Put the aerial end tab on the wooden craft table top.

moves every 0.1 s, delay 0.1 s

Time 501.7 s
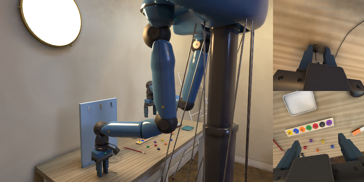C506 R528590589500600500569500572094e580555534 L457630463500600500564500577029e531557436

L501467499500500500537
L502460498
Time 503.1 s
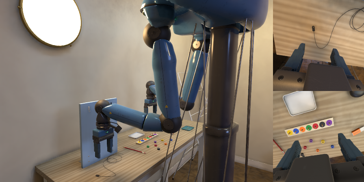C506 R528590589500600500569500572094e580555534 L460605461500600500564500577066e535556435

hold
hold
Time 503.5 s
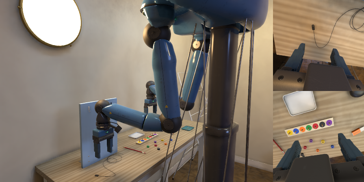C506 R528590589500600500569500572094e580555534 L460605461500600500564500577066e535556435

hold
hold
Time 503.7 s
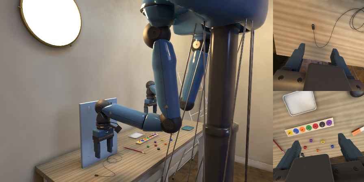C506 R528590589500600500569500572094e580555534 L460605461500600500564500577066e535556435

hold
hold
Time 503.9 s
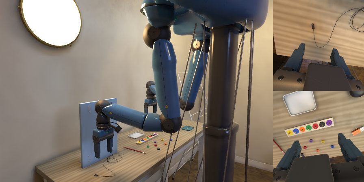C506 R528590589500600500569500572094e580555534 L460605461500600500564500577066e535556435

hold
hold
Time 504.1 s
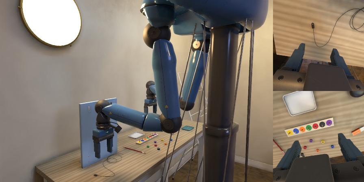C506 R528590589500600500569500572094e580555534 L460605461500600500564500577066e535556435

hold
hold
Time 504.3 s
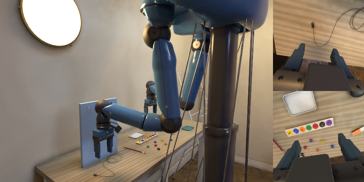C506 R528590589500600500569500572094e580555534 L460605461500600500564500577066e535556435

hold
hold
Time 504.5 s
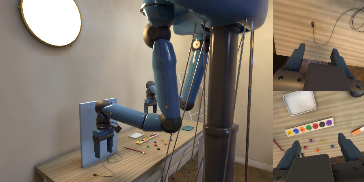C506 R528590589500600500569500572094e580555534 L460605461500600500564500577066e535556435

hold
hold
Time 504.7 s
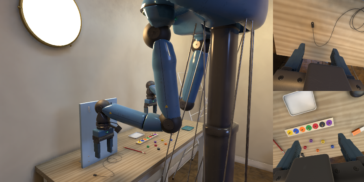C506 R528590589500600500569500572094e580555534 L460605461500600500564500577066e535556435

hold
hold
